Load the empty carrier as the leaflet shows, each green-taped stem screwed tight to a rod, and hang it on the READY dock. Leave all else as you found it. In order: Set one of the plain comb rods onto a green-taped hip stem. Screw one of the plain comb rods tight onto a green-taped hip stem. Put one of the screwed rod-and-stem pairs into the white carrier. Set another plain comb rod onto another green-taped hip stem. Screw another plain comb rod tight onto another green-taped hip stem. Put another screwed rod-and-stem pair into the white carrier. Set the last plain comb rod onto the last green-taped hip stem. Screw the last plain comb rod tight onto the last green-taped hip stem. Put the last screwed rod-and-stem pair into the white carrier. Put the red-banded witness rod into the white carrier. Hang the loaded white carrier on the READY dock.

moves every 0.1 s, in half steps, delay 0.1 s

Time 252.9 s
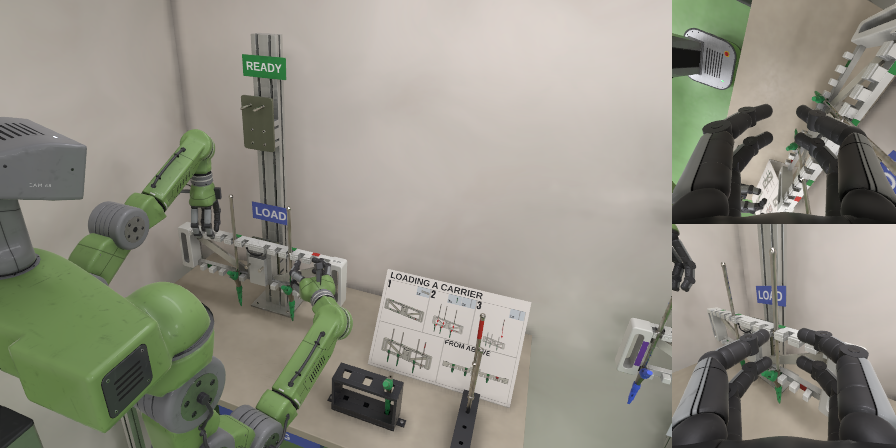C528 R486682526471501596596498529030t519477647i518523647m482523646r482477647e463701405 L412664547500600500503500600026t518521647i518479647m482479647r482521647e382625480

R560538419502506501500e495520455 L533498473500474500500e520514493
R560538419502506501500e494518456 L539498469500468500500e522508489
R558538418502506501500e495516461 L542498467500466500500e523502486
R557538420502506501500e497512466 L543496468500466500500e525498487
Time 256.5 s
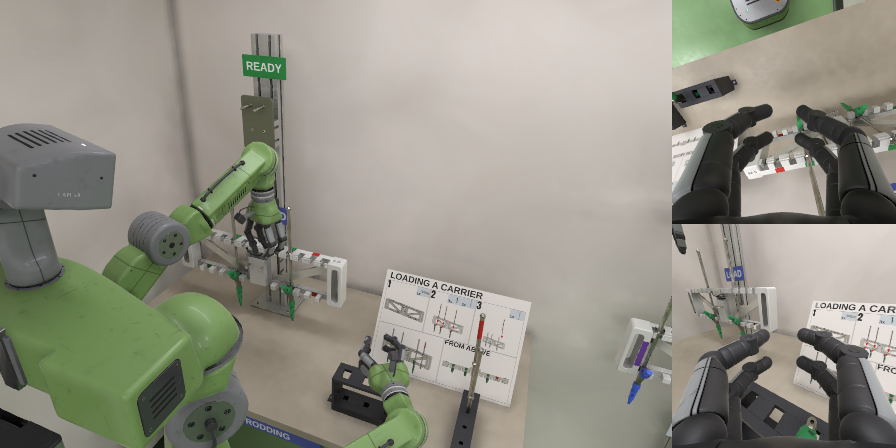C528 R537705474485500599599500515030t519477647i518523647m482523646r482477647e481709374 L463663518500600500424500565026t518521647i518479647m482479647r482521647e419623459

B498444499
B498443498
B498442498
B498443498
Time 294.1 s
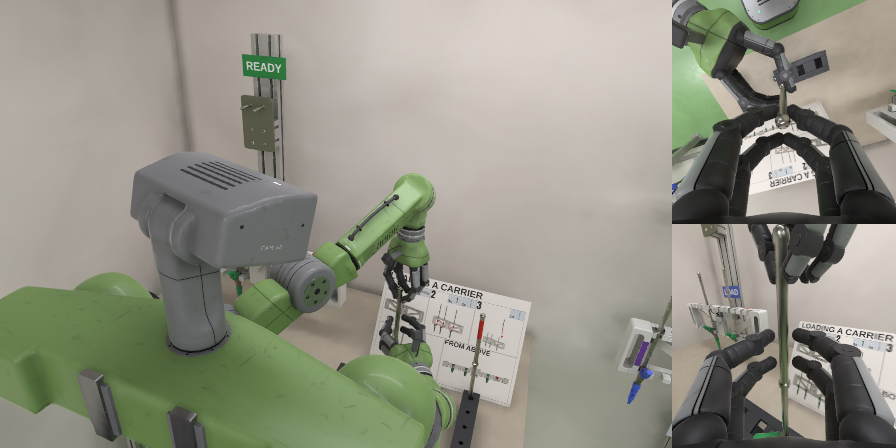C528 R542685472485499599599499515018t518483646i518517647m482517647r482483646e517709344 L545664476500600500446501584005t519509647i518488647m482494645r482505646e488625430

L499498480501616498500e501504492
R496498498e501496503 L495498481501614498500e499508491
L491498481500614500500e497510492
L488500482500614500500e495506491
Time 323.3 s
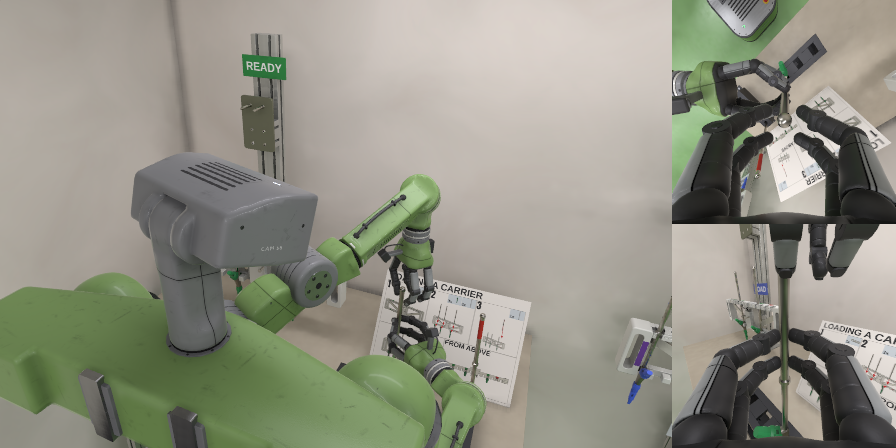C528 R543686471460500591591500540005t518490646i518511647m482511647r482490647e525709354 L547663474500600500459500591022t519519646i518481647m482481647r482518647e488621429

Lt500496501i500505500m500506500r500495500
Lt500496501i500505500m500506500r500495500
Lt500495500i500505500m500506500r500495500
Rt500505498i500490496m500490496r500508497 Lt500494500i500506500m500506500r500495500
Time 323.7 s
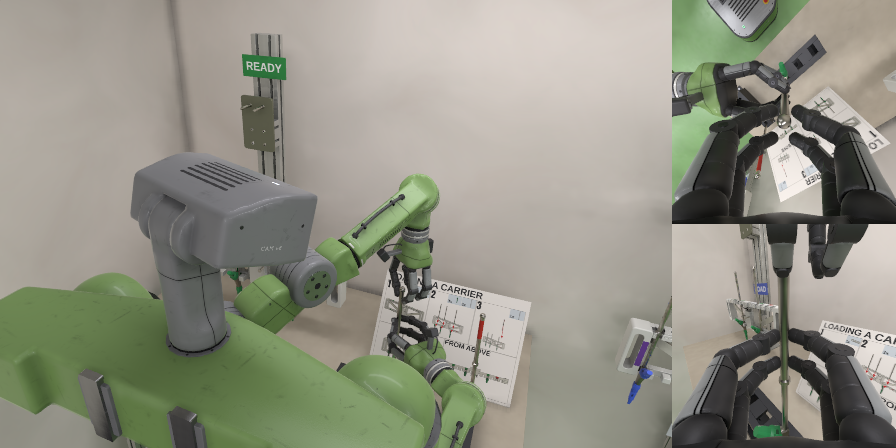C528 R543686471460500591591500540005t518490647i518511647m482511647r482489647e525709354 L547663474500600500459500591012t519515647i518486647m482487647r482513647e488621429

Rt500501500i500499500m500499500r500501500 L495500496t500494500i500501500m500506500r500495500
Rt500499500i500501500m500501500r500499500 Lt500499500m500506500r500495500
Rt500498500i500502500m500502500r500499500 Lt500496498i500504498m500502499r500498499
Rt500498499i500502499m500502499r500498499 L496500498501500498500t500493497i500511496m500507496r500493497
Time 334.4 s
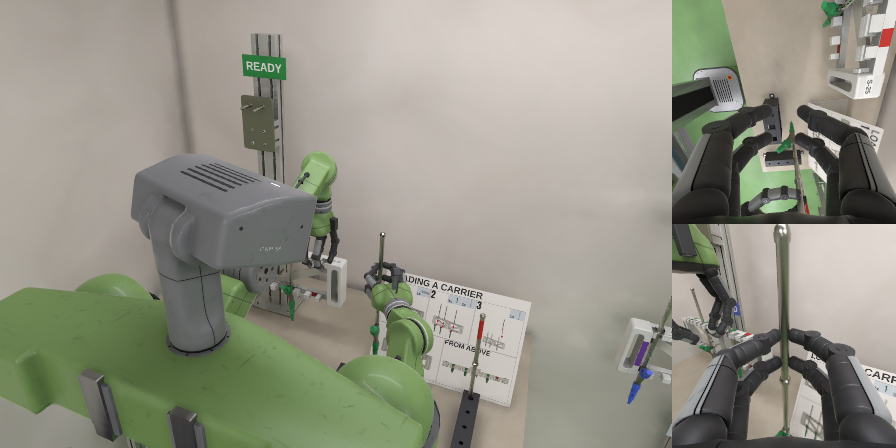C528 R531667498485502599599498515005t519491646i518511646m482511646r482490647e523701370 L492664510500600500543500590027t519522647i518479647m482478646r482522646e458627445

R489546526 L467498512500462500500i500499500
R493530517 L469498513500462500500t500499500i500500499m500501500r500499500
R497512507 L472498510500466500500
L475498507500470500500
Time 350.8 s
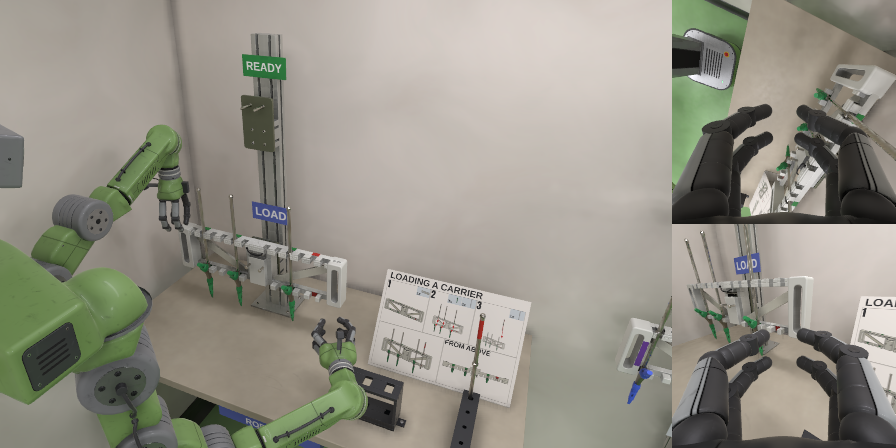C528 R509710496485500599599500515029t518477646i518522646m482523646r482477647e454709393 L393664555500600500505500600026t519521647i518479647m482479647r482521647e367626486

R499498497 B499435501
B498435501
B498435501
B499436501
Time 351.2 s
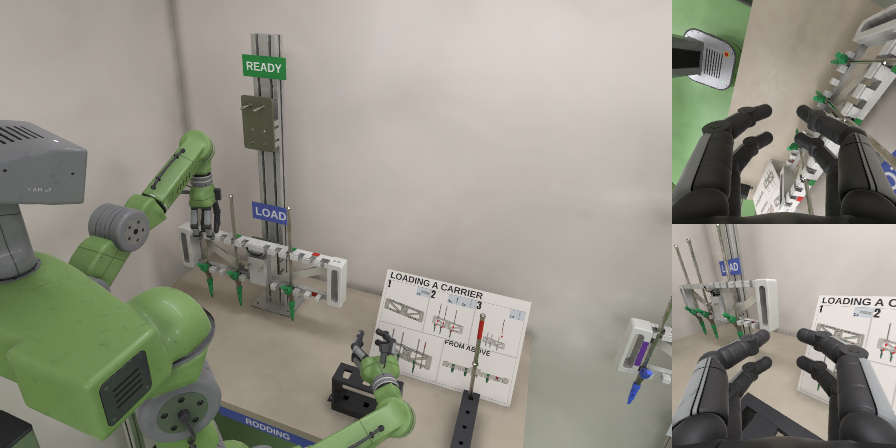C528 R531710486485500599599500515029t518477646i518522646m482523646r482477647e473709385 L415664545500600500505500600026t519521647i518479647m482479647r482521647e386626477

B499438501
B499439501
B499441501
B499444501
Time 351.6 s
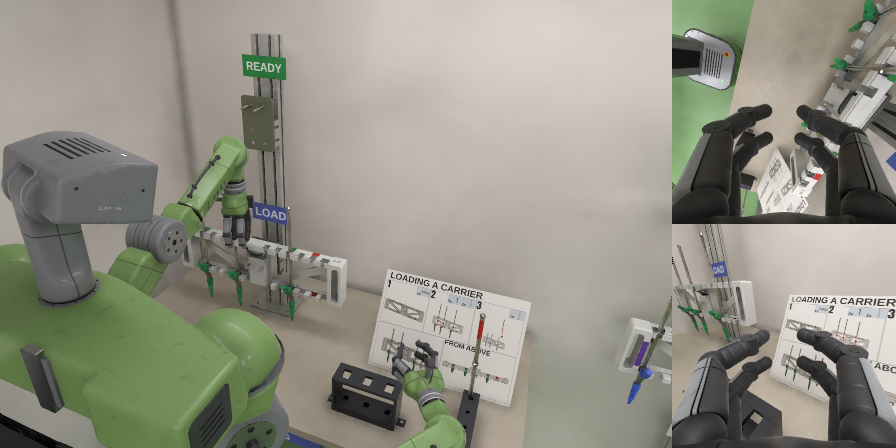C528 R558710474484500599599500516029t518477646i518522646m482523646r482477647e503709372 L442664533500600500504500600026t519521647i518479647m482479647r482521647e416626464

B498447500
B499451500
B499455501
B499460501
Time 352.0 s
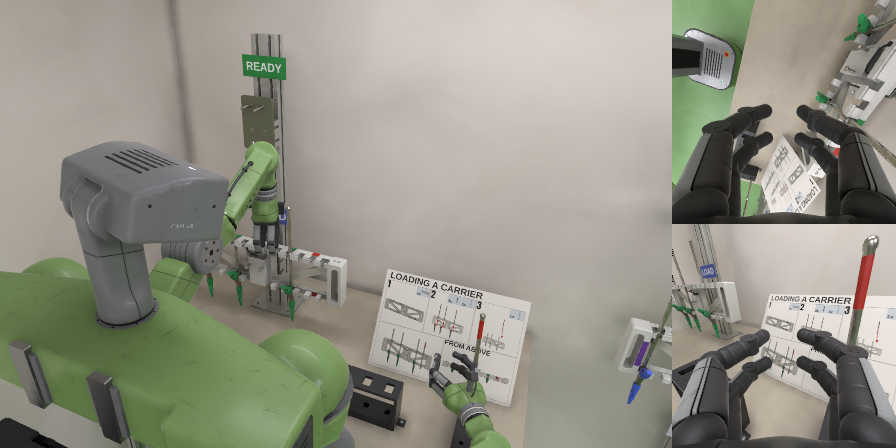C528 R578710465484500599599500516029t518477646i518522646m482523646r482477647e523709363 L462663523500600500504500600026t519521647i518479647m482479647r482521647e435626455

B499464500
B500469500
B500474501
B499479501
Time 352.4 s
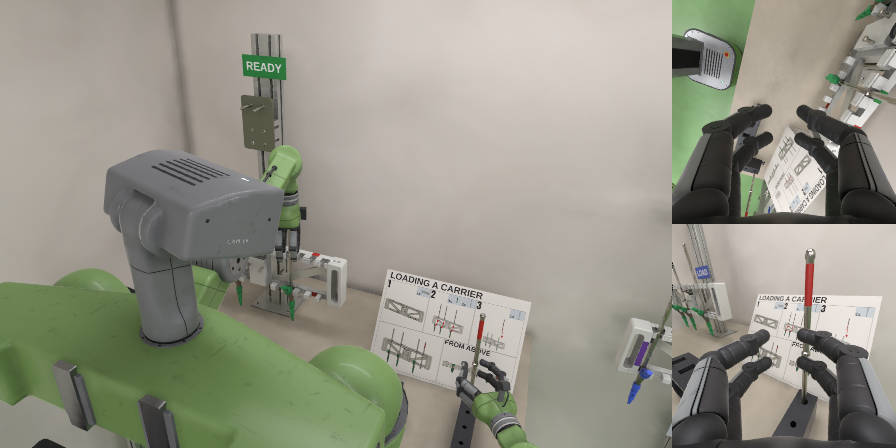C528 R591710460484500599599500516029t518477646i518522646m482523646r482477647e535709358 L475664518500600500504500600026t519521647i518479647m482479647r482521647e447626450

B499485500
B500491500
hold
hold
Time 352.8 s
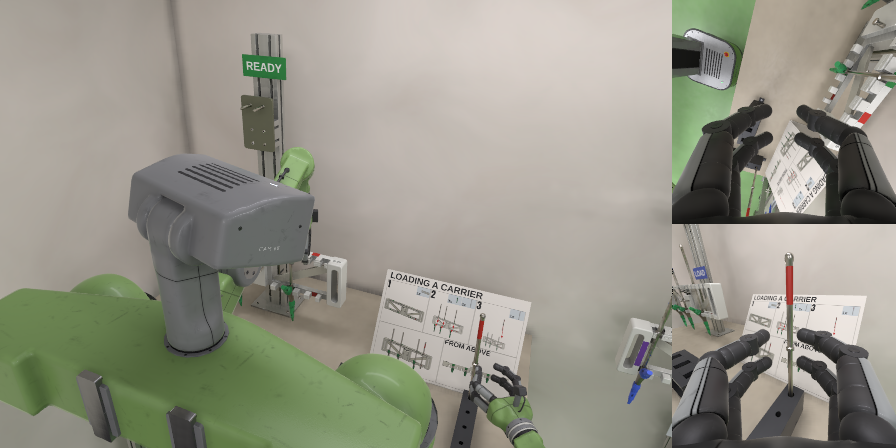C528 R596710458484500599599500516029t518477646i518522646m482523646r482477647e539709356 L480663515500600500504500600026t519521647i518479647m482479647r482521647e451626448

hold
hold
hold
hold
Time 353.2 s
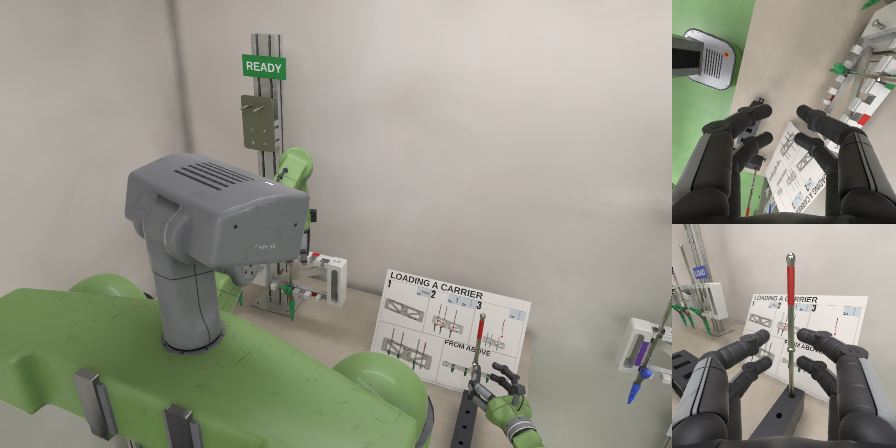C528 R595710458484500599599500516029t518477646i518522646m482523646r482477647e539709356 L479664516500600500504500600026t519521647i518479647m482479647r482521647e451626448

R503496514498500499500
R504494532494500498500t500501500i500499500m500499500r500501500
R503494551492502499500t500503499i500496499m500496499r500506498
R500496558492502499500t500502500i500499500m500499500r500502500
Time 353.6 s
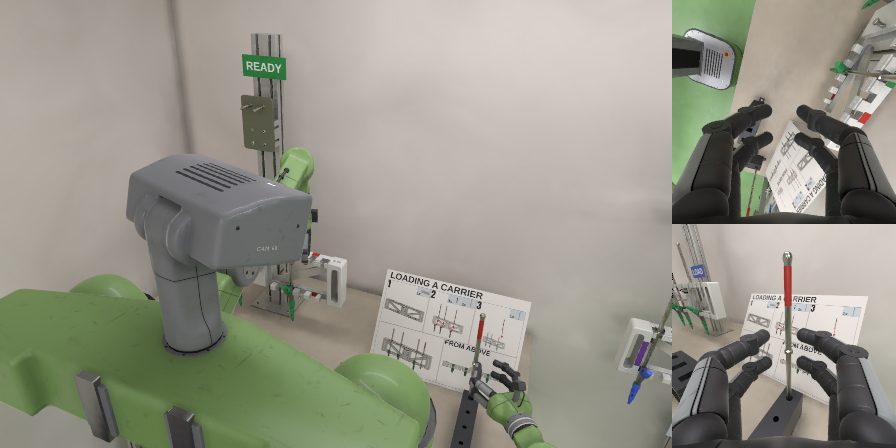C528 R597709463484502599599499516028t518478646i518522646m482522646r482477647e542707360 L480664515500600500504500600026t519521647i518479647m482479647r482521647e451626448

R496496550494502498500t500502500i500498500m500498500r500503500
R496498535t500506499i500492498m500491498r500508498
R496498516t500501500i500499500m500499500r500501500
R497496503500500500500t500505499i500492498m500492498r500508498
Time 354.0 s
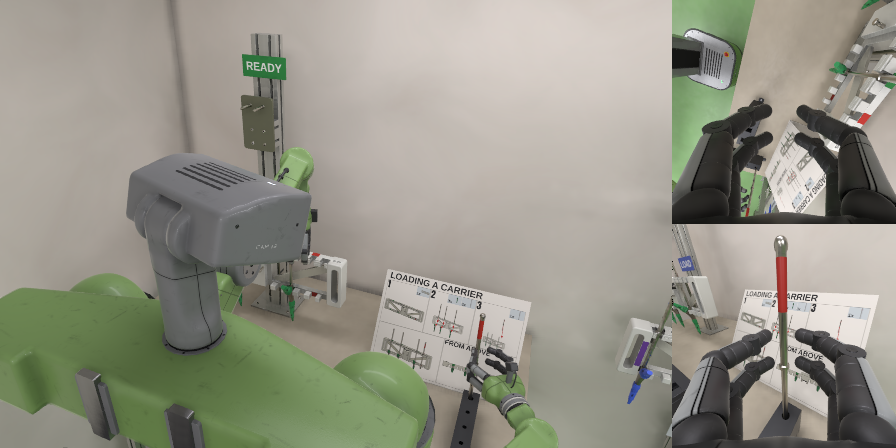C528 R597709473485506599599499515019t518482646i518517645m482517645r482484645e544705364 L480664516500600500504500600026t519521647i518479647m482479647r482521647e451626448

Rt500498501i500503502m500503502r500496502
hold
hold
Rr500498500
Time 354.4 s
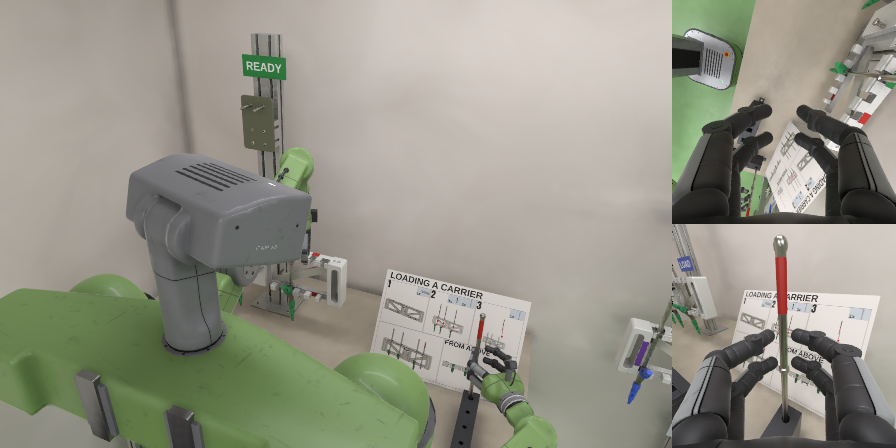C528 R596709473485506599599499515020t518481646i518518647m482518647r482482647e544705364 L480664516500600500504500600026t519521647i518479647m482479647r482521647e451626448

R498500499i500501500m500501500
hold
R496500498
hold
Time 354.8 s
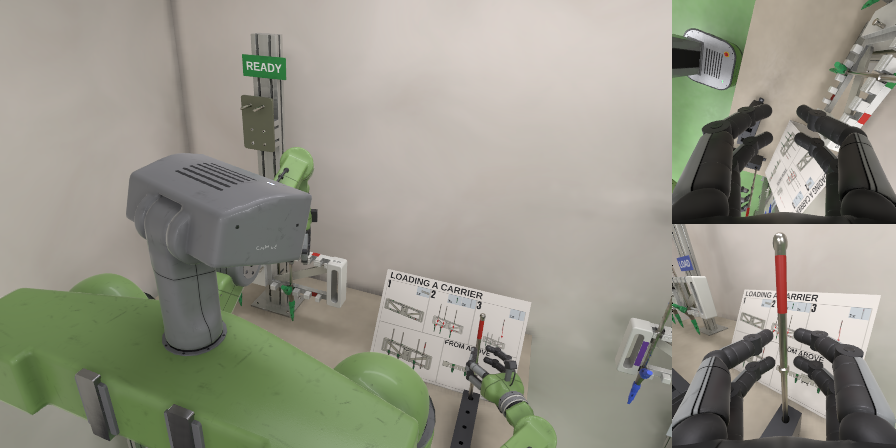C528 R596710473485506599599499515022t518481647i518519647m482519647r482481646e544705364 L480664516500600500504500600026t519521647i518479647m482479647r482521647e451626448

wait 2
R497498507
R496496516
R494496519
R494496515
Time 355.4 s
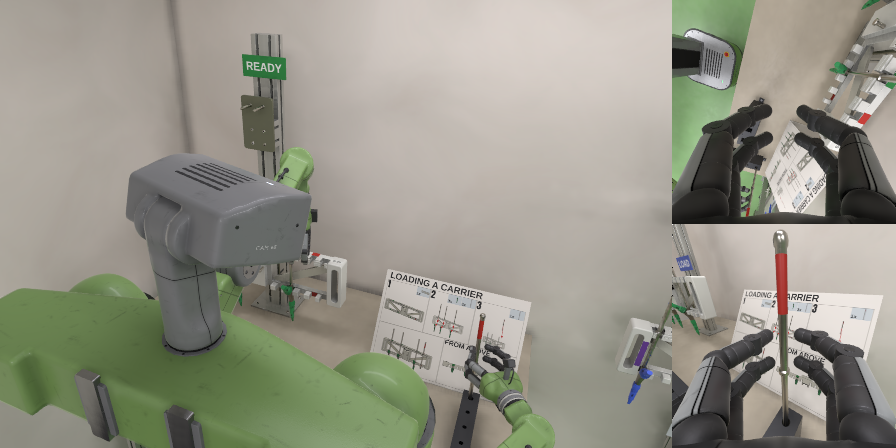C528 R596709475485506599599499515022t518481647i518519647m482519647r482481646e545704366 L480664516500600500504500600026t519521647i518479647m482479647r482521647e451626448

R496496509
hold
hold
R497498497t500503500i500497500m500497500r500503500
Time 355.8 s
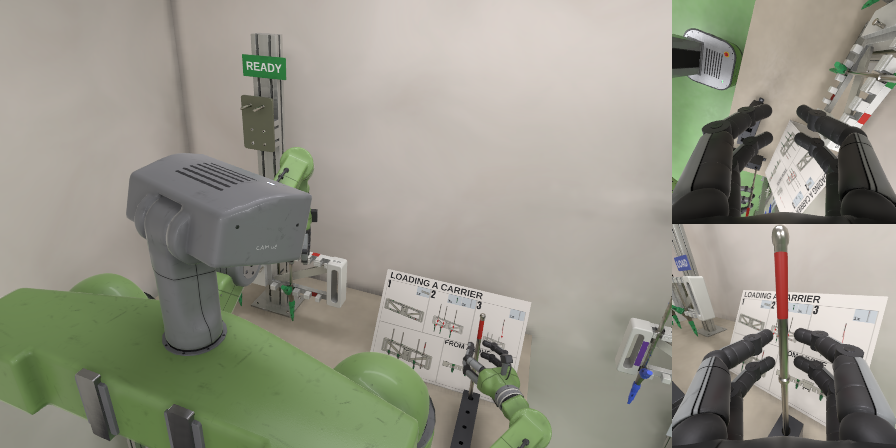C528 R596709477485506599599499515022t518481647i518519647m482519647r482481646e545704366 L480664516500600500504500600026t519521647i518479647m482479647r482521647e451626448

Rt500505500i500495500m500494500r500505500
Rt500505500i500495500
Rt500505500i500495500m500494500r500505500
Rt500505500i500494500m500494500r500505500
Rt500505500i500494500m500494500r500505500
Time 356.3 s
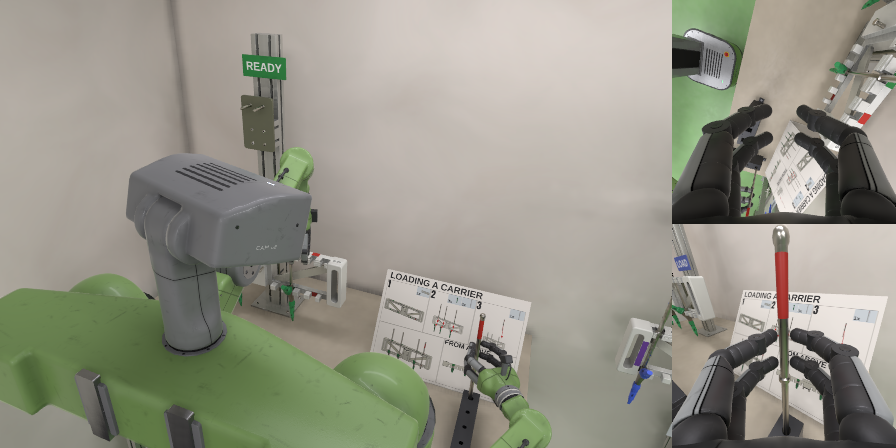C528 R596709477485506599599499515012t518486647i518514647m482514647r482486647e545704366 L480664516500600500504500600026t519521647i518479647m482479647r482521647e451626448

Rt501500500i500494500m500499500r500505500
Rt500505498i500493497m500492496r500507497
Rt500510495i500486493m500484492r500514493
Rt500515493i500480489m500479489r500520489
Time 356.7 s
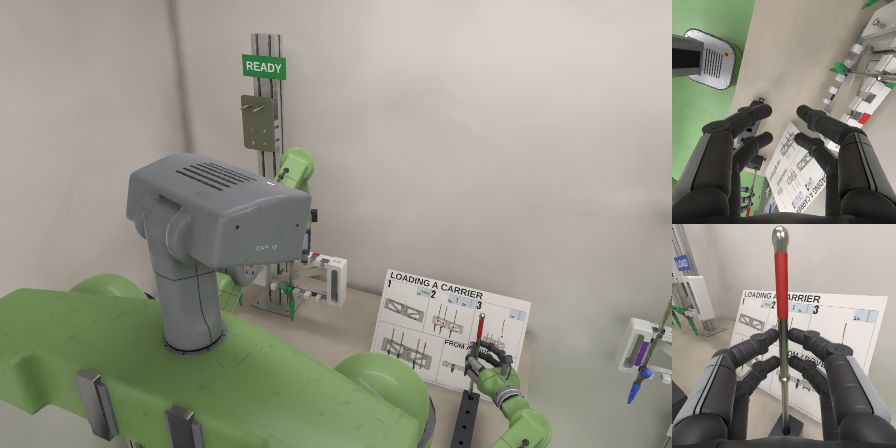C528 R596709477485506599599499515007t519488647i518511647m482511647r482488647e545704366 L480664516500600500504500600026t519521647i518479647m482479647r482521647e451626448

Ri500481490m500480490
Rr500519491
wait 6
R497482497
R496464498
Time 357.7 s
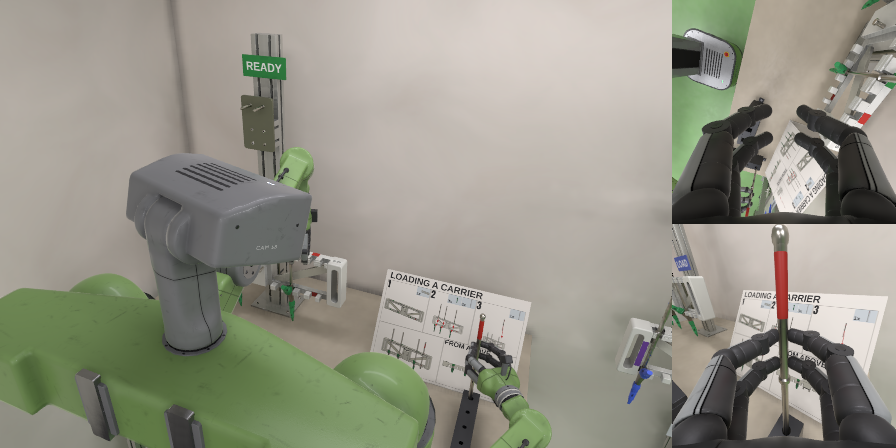C528 R595709477485506599599499515005t519489646i518510646m482510646r482489646e545704366 L480664516500600500504500600026t519521647i518479647m482479647r482521647e451626448

R497442501
R497428503
R497420503
R494420504
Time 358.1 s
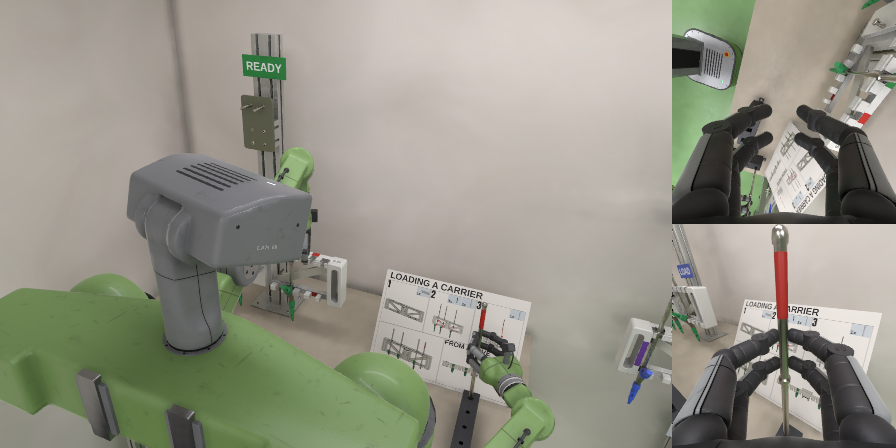C528 R595697478485506599599499515005t519489646i518510646m482510646r482489646e545702367 L480664516500600500504500600026t519521647i518479647m482479647r482521647e451626448

R484414508
R469412513
R443430522502500501500
R421452530
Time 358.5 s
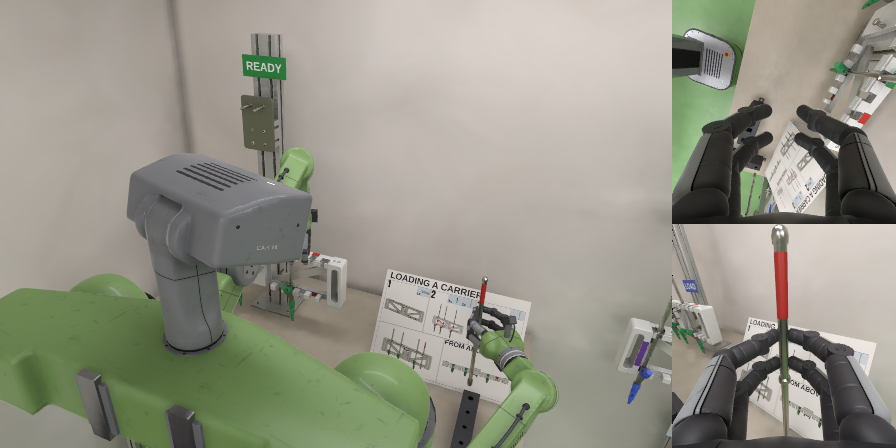C528 R592682480485506599599499515005t519489646i518510646m482510646r482489646e546699369 L480664516500600500504500600026t519521647i518479647m482479647r482521647e451626448

R406476535504500500500
R401488535
R401496535504500502500
R401498535
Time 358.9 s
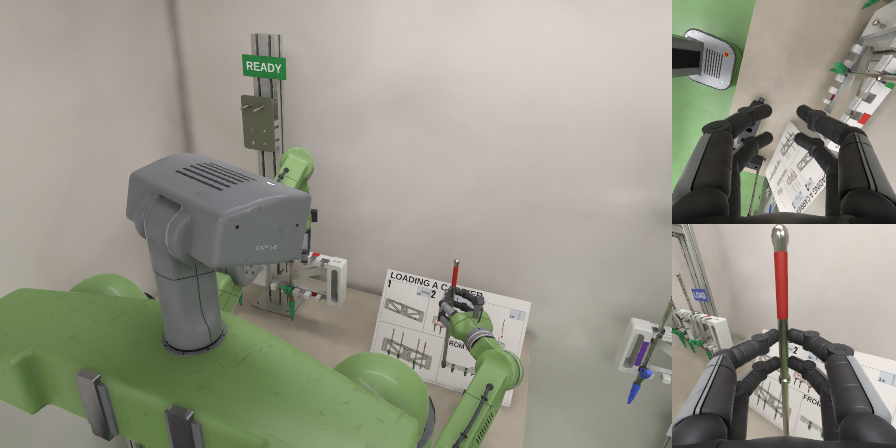C528 R572675488485504599599499515005t519489646i518510646m482510646r482489646e535702369 L480664516500600500504500600026t519521647i518479647m482479647r482521647e451626448

R401500535504500502500
R401498535
R402498533503498499500
R404498534503498499500
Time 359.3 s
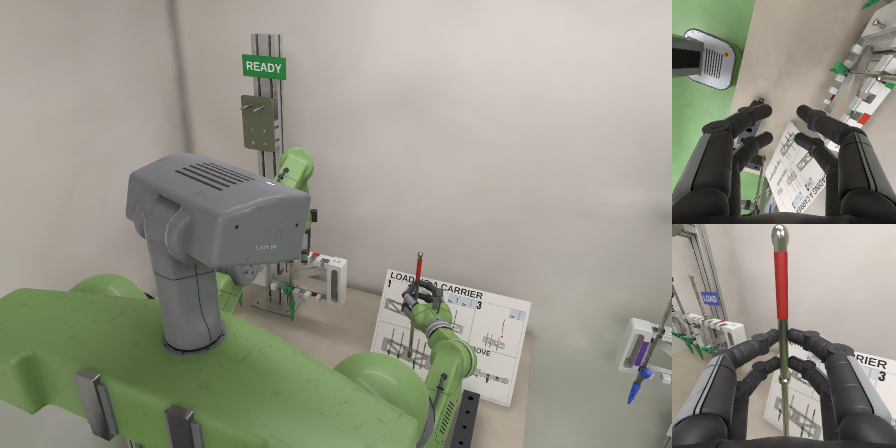C528 R551675496485502599599500515005t519489646i518510646m482510646r482489646e527703370 L480664516500600500504500600026t519521647i518479647m482479647r482521647e451626448

R412500531504500502500
R425498525
R445498518
R463496511
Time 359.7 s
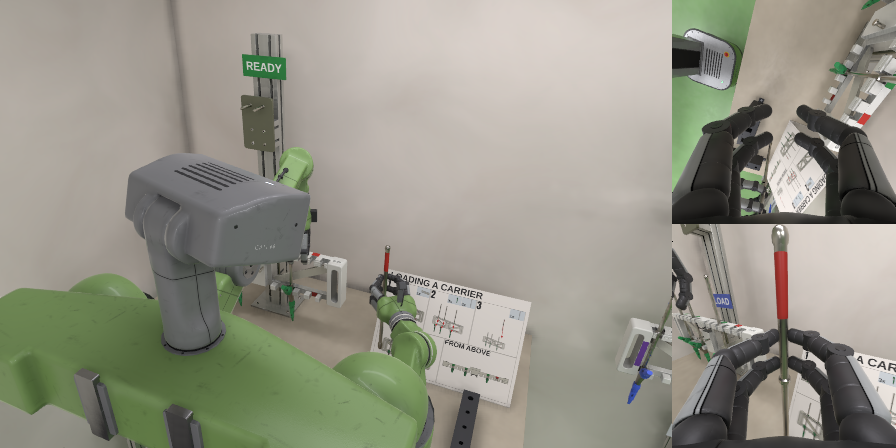C528 R535675502485500599599500515005t519489646i518510646m482510646r482489646e523703371 L480664516500600500504500600026t519521647i518479647m482479647r482521647e451626448

R481498503
hold
hold
hold
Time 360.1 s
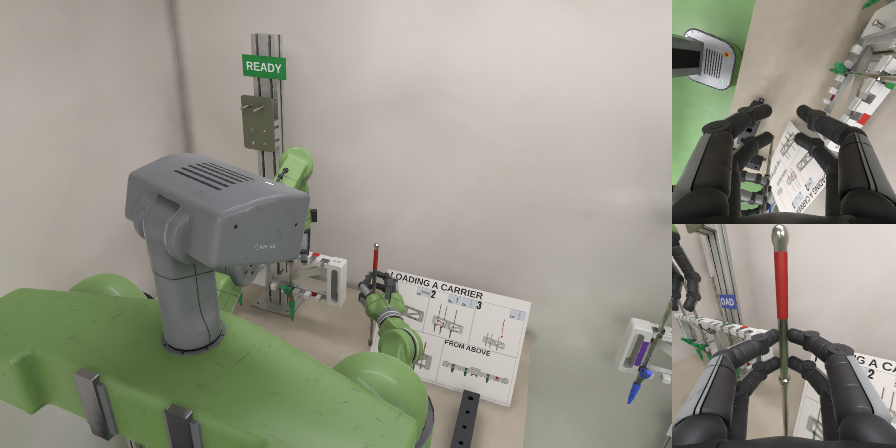C528 R530675504485500599599500515005t519489646i518510646m482510646r482489646e521703371 L480664516500600500504500600026t519521647i518479647m482479647r482521647e451626448

hold
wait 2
R502498496
hold
hold
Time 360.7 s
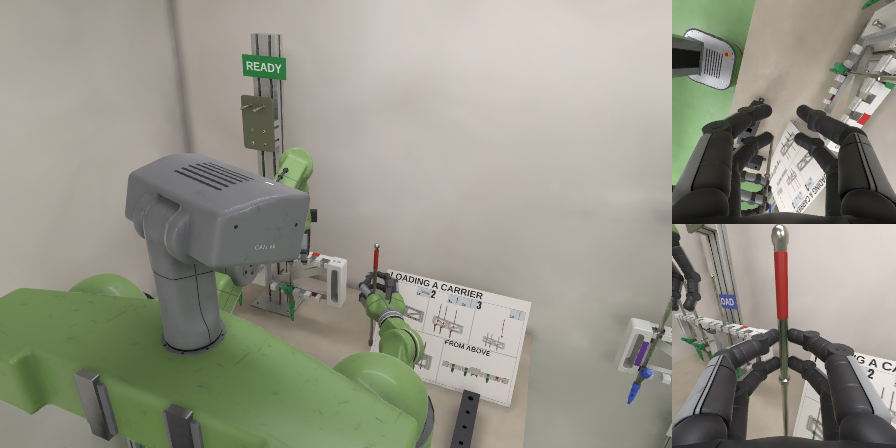C528 R530675503485500599599500515005t519489646i518510646m482510646r482489646e521703371 L480664516500600500504500600026t519521647i518479647m482479647r482521647e451626448

Rt499513494i501481491
Ri501481491
Ri501482491m501481492 B500506500
B501516500
B502528499
B502538499
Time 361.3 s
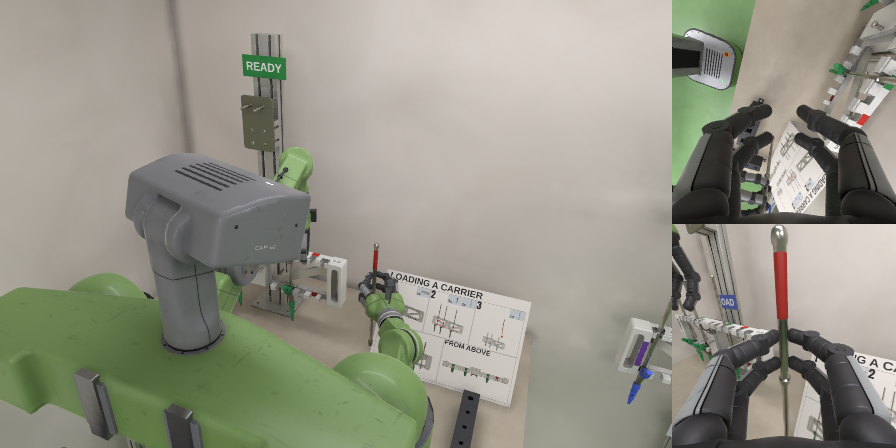C528 R529675504485500599599501515005t518489646i518510646m482511647r482489646e519703372 L479663516500600500504500600026t519521647i518479647m482479647r482521647e449626449

B502546499
B503553499
B503557499
B503558499
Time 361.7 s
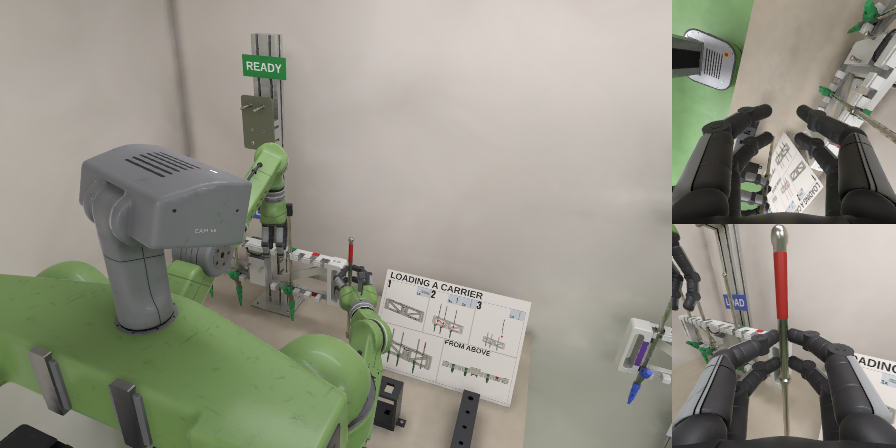C528 R508675514485500599599500515005t518489646i518510646m482511647r482489646e496703383 L458664527500600500504500600026t519521647i518479647m482479647r482521647e426626460

B503556499
B503553499
L502498494 B503546499
B502538499
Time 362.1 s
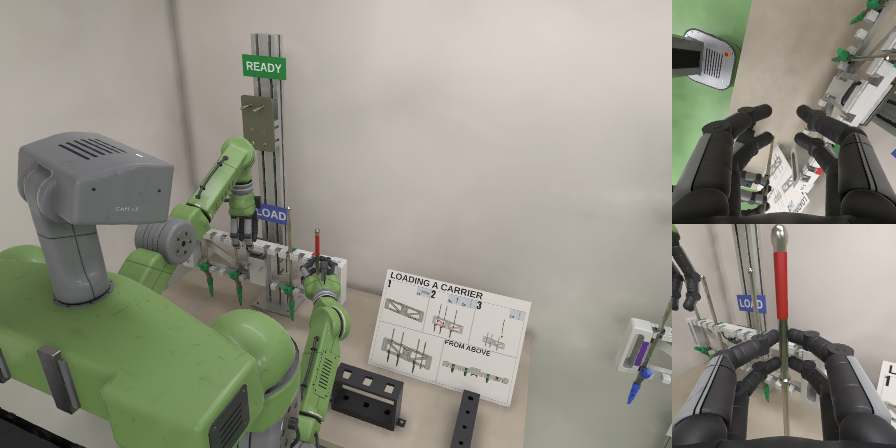C528 R487675524486500599599500514005t518489646i518510646m482510647r482489646e476703393 L437664537501600500505500600026t519521647i518479647m482479647r482521647e407626470

B501528500
B501518500
hold
hold
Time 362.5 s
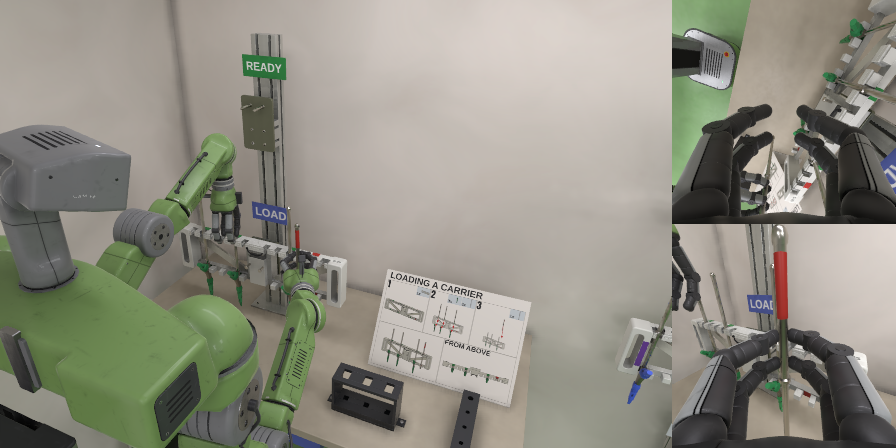C528 R478675529486500599599500514005t518489646i518510646m482510647r482489646e469703396 L427664542501600500505500600026t519521647i518479647m482479647r482521647e399626473

hold
hold
hold
hold
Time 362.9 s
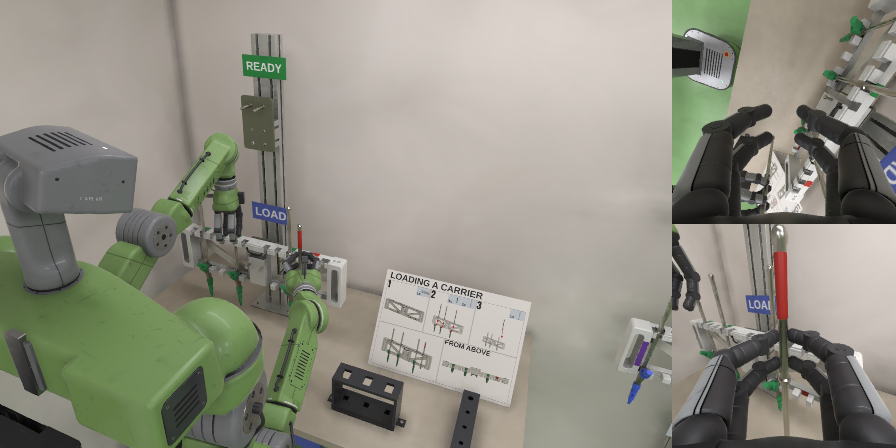C528 R480675528486500599599500514005t518489646i518510646m482511647r482489646e469703396 L429664541500600500505500600026t519521647i518479647m482479647r482521647e399626473

hold
hold
hold
hold
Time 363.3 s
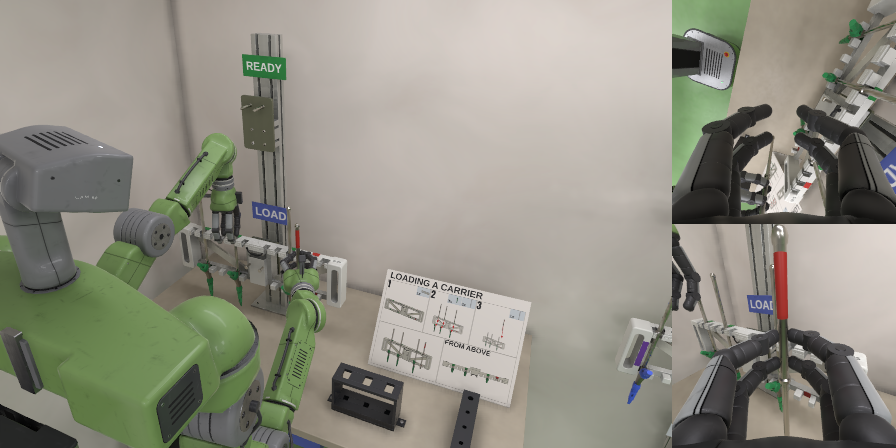C528 R478675529486500599599500514005t518489646i518510646m482510647r482489646e469703396 L428664541500600500505500600026t519521647i518479647m482479647r482521647e399626473

R509498510
R513498527
R517498542
R521498548
